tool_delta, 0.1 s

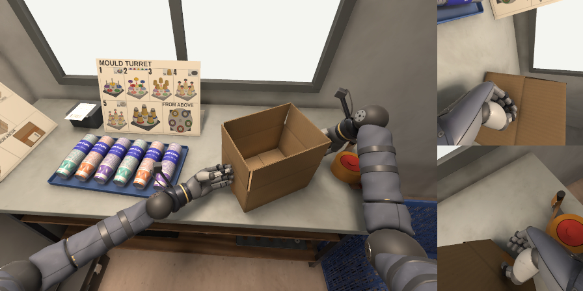R 293 513 492, -76 65 4, 55 62 56, 36, tips 15 24 122, 21 76 126, 4 75 126, -12 76 122, -27 78 109. L 30 497 382, 93 -37 8, -16 -57 -81, 0, tips 14 -39 123, 22 -47 123, 4 -47 123, -12 -49 121, -28 -53 109. Base. Head 4 46. Camera 1391, 0 72 70, 100 0 0

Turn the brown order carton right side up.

R496501511500498501519t499482503i500501500m500500500r500499500l500499500 L494496501500504493500t500497499i501495502m500498502r500498501l500499500 B500500500
